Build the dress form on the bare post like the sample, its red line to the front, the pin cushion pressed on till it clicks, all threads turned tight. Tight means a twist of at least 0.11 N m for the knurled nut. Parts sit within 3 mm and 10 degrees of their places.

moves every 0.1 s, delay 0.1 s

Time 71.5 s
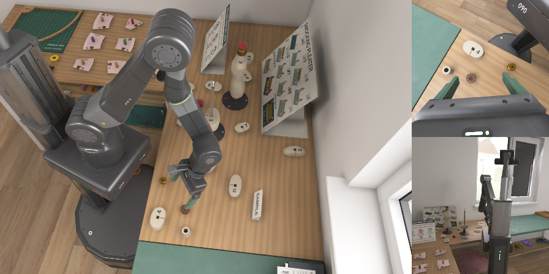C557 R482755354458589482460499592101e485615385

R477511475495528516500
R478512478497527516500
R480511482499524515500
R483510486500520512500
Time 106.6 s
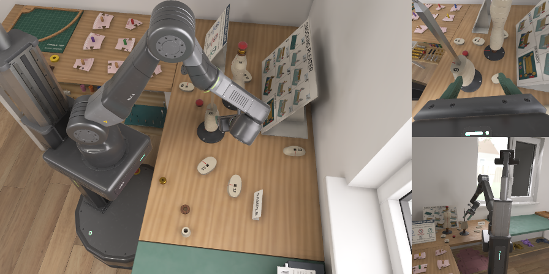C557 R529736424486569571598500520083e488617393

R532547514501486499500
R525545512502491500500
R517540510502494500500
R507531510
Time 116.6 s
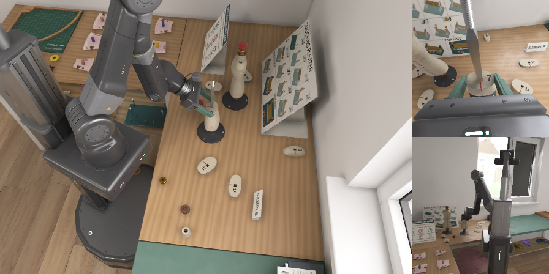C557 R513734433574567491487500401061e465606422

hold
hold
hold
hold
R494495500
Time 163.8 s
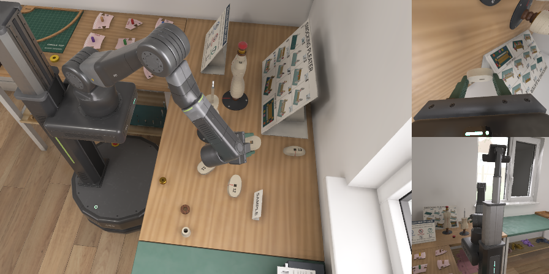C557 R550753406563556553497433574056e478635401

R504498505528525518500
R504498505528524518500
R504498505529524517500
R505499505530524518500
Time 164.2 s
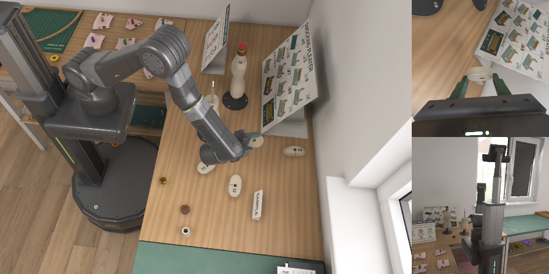C557 R552752408568552552539414533056e479636400

R505500505532524518500
R504500505531522517500
R504500504530521516500
R504501504532521517500
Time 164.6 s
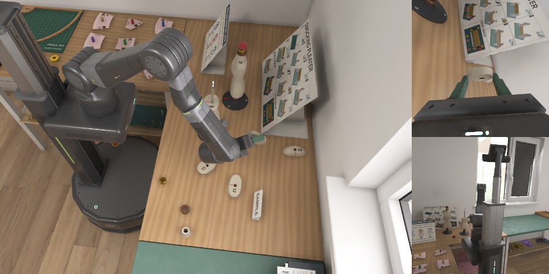C557 R554752410573546550563426476056e480637400

R504503505534522517500
R503506504533521517500
R502508503532519516500
R502511502529516514500
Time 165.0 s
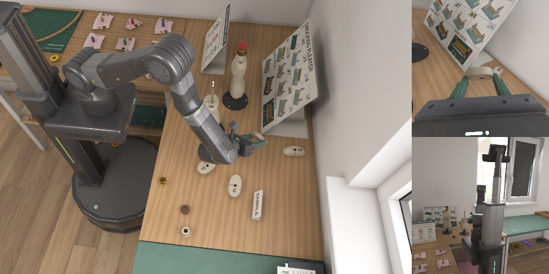C557 R556754411578541548561468428056e482641399

R501515502525514511500
R501519502515508506500
R500520501505503502500
R499515501
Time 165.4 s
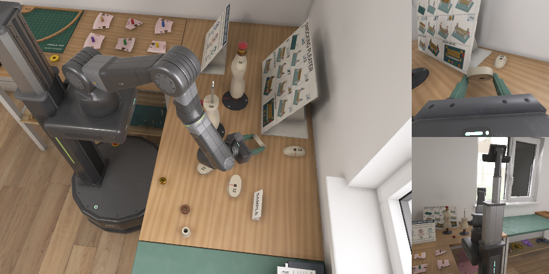C557 R557762412580537547550500413056e485648396

R499510501
R499505501
hold
hold
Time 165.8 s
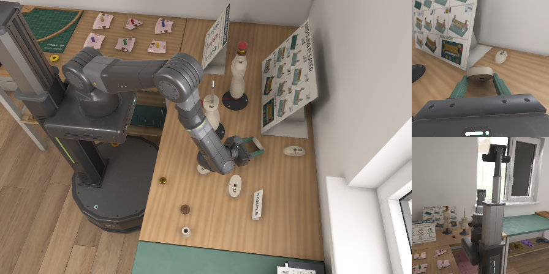C557 R557766412581537546550500413056e487653395

hold
R499500501
R498501500499500501500
R496502499498500503500
R495504498497500506500
R494504498496500508500
R494505498494500509500
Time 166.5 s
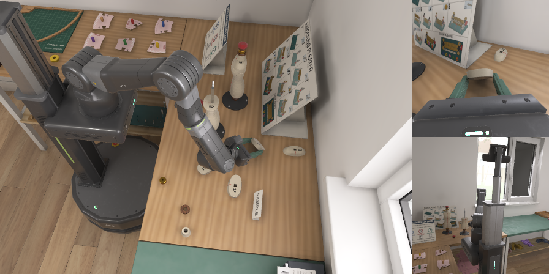C557 R556766411579542545550500413056e486651395

R494505498494500510500
R494506498493500512500
R495506499492500513500
R496505499492500514500
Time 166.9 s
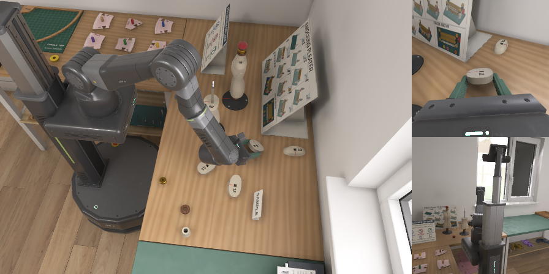C557 R554768410571556541550500413057e486646399

R495506499492500515500
R496506499491500515500
R496506500490500516500
R497505500490500516500
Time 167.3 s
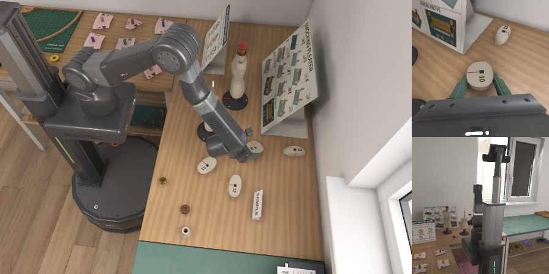C557 R552770409558574534550501413057e486640407

R497505500490500517500
R498503499491500513500
hold
R499501500498500502500
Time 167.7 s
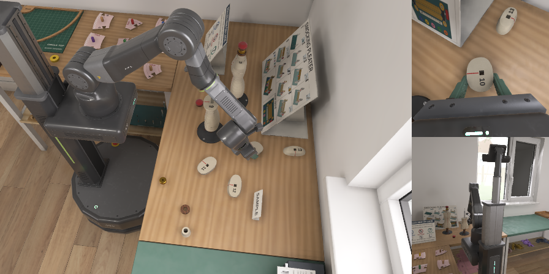C557 R551771408542588524550500413056e488637418

hold
hold
R499499500500500500500
hold
hold
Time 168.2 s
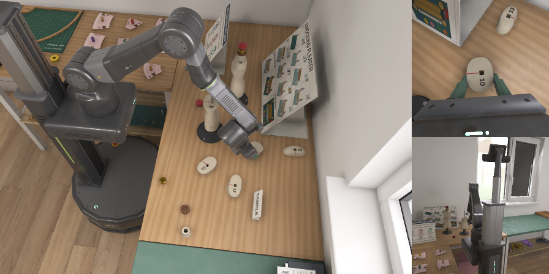C557 R551771408541588524550500413056e488637419

hold
R499499501500500500520
hold
hold
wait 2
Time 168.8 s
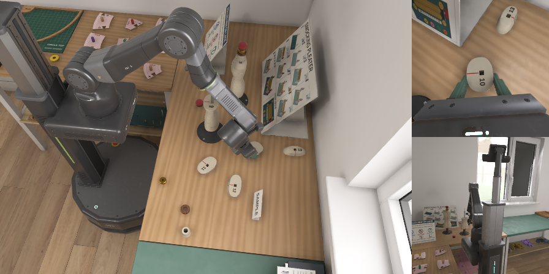C557 R551771408541588524550500413061e488637419

hold
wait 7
R504502503
R508504505500500501500
R507503505
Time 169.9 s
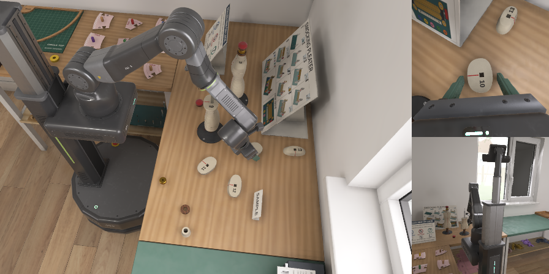C557 R552772409541588524550500413076e489638419

R504501504
R502501503
R501501502500500500469
hold
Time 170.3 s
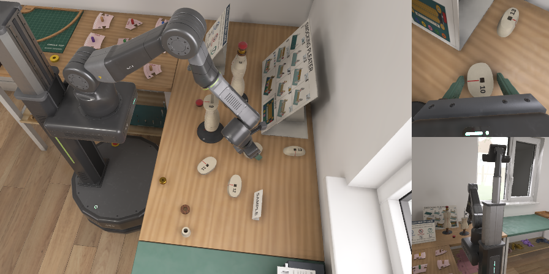C557 R554772410540588523550500413076e490639421

hold
hold
hold
hold
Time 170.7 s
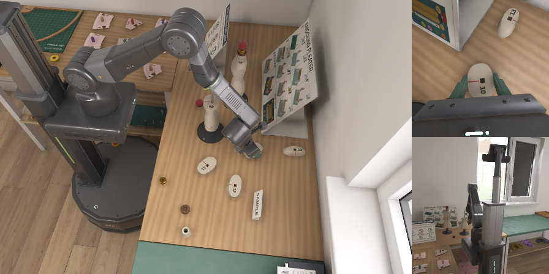C557 R554772410540588523550500413056e490639421

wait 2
R499487502
R498472502501498500500
R494456504500495499500
R488448507500492499500
R483443511501489499500
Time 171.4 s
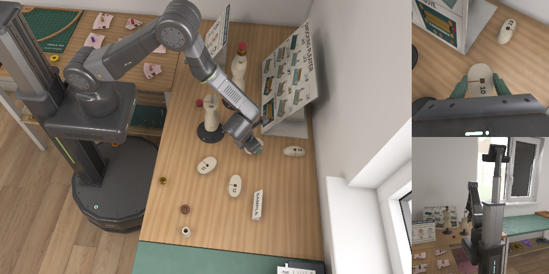C557 R553762411540588525553500415056e485631422

R480442513501487499500
R478441514501485499500
R477442514501484500500
R475442513500484501500
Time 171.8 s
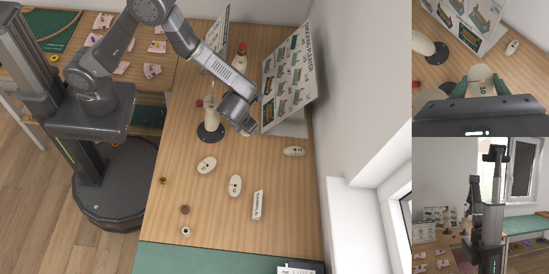C557 R545737416536587533568500427056e469615427

R474443513500483501500
R472443513500482500500
R470445513500481500500
R466450514500480501500
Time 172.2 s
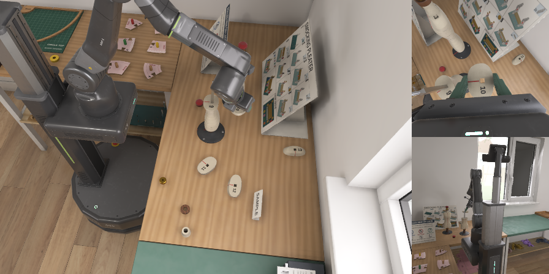C557 R534712422527587541584500446056e452603432

R465458516500480501500
R466472518500481500500
R468485518500483500500
R473497516500486501500
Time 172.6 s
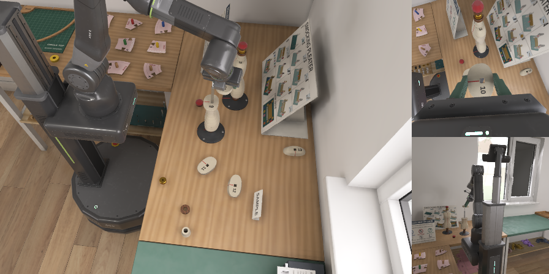C557 R520694429514588546596499472056e438596436

R479503513499490501500
R488504508
R496501503500499500500
hold
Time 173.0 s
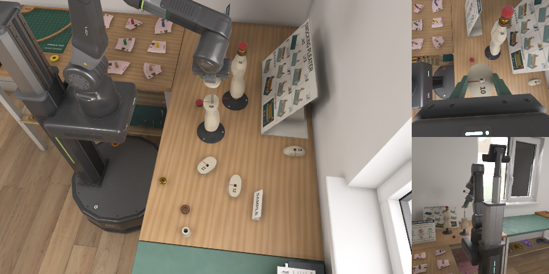C557 R511694434506588547599500487056e433594439

hold
hold
hold
R499502501
R499505501
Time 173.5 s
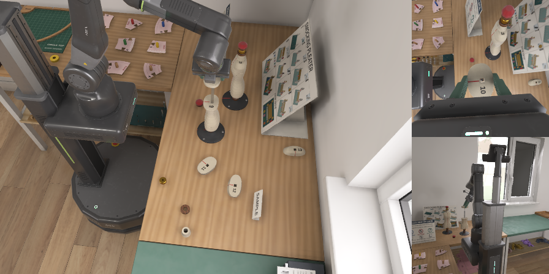C557 R511694434506588547599500487056e433594439

R499509501
R499512501
R499514501
R499515500
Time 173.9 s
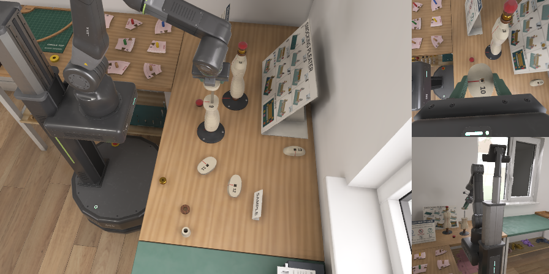C557 R511699435506588547599500487056e435595438

R499515500
R499516500
R499524500
R499532501
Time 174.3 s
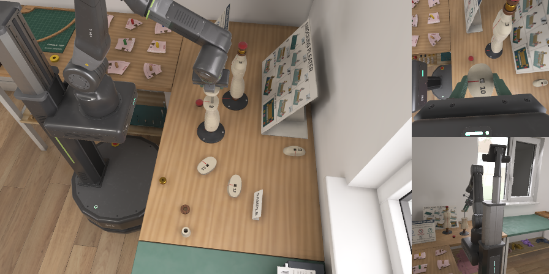C557 R511706434506588547599500487056e439596437

R500536500
R500534500
R499527500
R499517500
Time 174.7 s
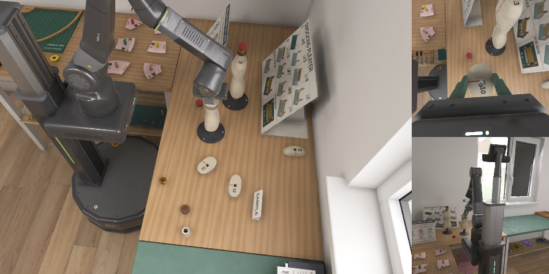C557 R511721434506588547599500487056e449601435

R499508501
hold
hold
R499499500
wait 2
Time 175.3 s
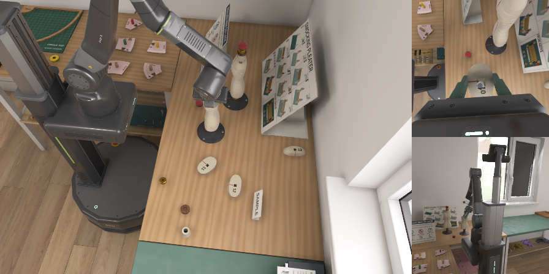C557 R511724434506588547599500487056e452602434

hold
R499500501500500500514
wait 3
R499499500
hold
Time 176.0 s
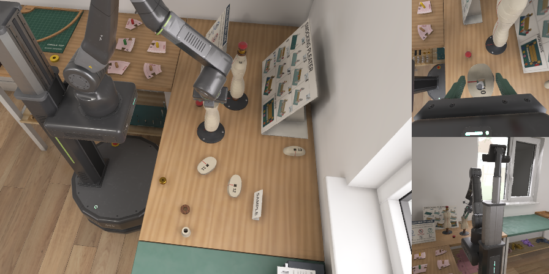C557 R511724434506588547599500487070e452602434

R499495498
R498487494
R497483489500501500508
R496488484500503500500
R496498479500506500500
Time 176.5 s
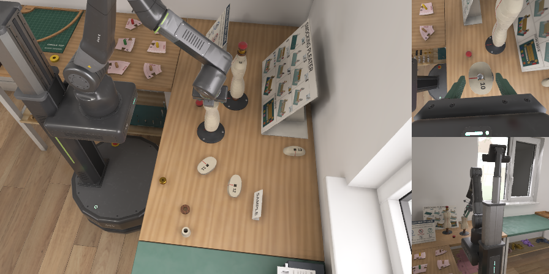C557 R510720432506588547599500486070e449601434

R496509473499510500500
R497522469499513500500
R500534469499514500500
R502543469499515500500
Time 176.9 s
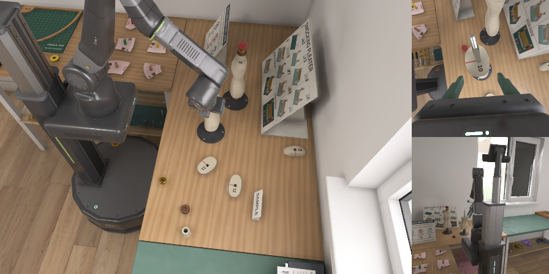C557 R509724420513588545596500473078e450602428

R501548467500517500500
R499549466500518500500
R497549466500520500500
R496546468500519499500
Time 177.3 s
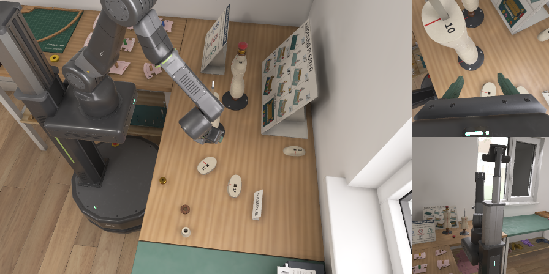C557 R510744406523588541586501450078e461612415

R496540474499516499500
R497534483499511500500
R498527492
R499519498500502500500
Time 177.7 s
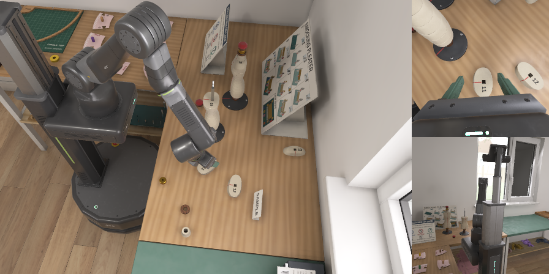C557 R508763394532588534572501431078e468623402

R500508501
hold
hold
hold
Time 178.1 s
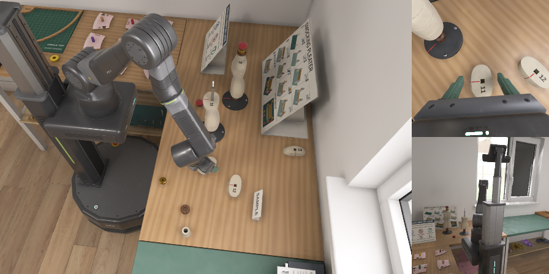C557 R508768394533588534571501429078e471627400

R499505500
R499511500
R499511500
R499507501
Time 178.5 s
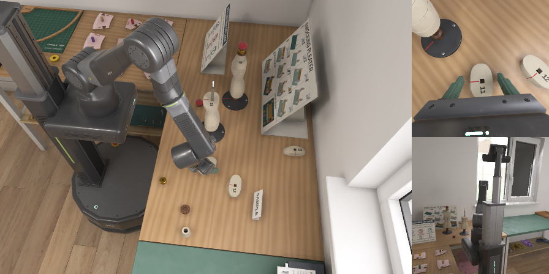C557 R508771394533588534571501429078e472629399

hold
R499500501
hold
R499500501499500500467
hold
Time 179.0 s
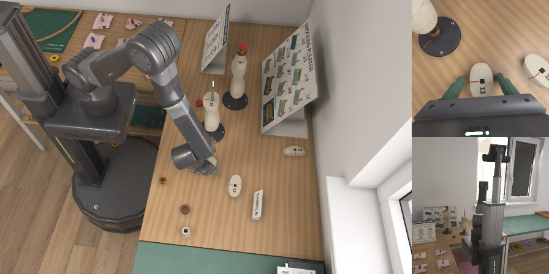C557 R508772393533588534571500429078e473631398

R499500501500500500500
hold
hold
hold
hold
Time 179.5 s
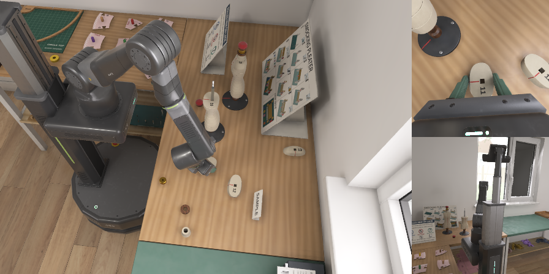C557 R508772393533588533571500429057e473631398

hold
R499486502
R500471503500499500500
R501456507500496500500
R501448512500494500500
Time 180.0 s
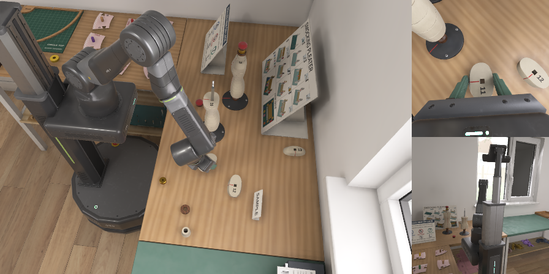C557 R508764394533588534572500430057e470626401

R502442517501492499500
R502440520501491499500
R503439522501490500500
R502440523501489500500
